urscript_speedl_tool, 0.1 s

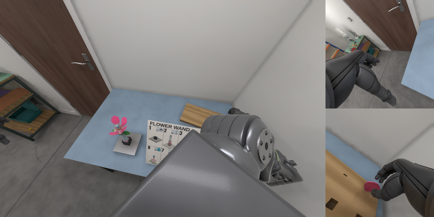R 495 662 461, 10 97 23, 40 -26 88, 22, tips 12 22 104, 20 57 105, 6 57 105, -8 34 55, -18 33 50. L -507 316 161, 0 100 0, 70 0 -71, 81, tips 13 10 103, 18 -89 104, 3 -90 105, -11 -90 102, -24 -88 86. Base. Head -44 51. Camera 741, 0 78 62, 100 0 0

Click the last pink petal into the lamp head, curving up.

speedl(in_tool([-0.003, 0.004, 0.036, 0.00, 0.00, 0.00]), a=5) # right
rq_move(208) # right
set_thumb([0.000, 0.020, 0.000]) # right
set_index([0.000, -0.020, 0.000]) # right
set_middle([0.000, -0.030, 0.000]) # right
set_ring([0.000, 0.000, 0.000]) # right
set_little([0.000, 0.000, 0.000]) # right
speedl(in_tool([0.000, 0.000, 0.000, 0.00, 0.00, 0.00]), a=5) # left
rq_move(0) # left
set_thumb([0.000, 0.000, 0.000]) # left
set_index([0.000, 0.000, 0.000]) # left
set_middle([0.000, 0.000, 0.000]) # left
set_ring([0.000, 0.000, 0.000]) # left
set_little([0.000, 0.000, 0.000]) # left
set_base([0.000, 0.000, 0.00])
set_head([0.00, 0.00])
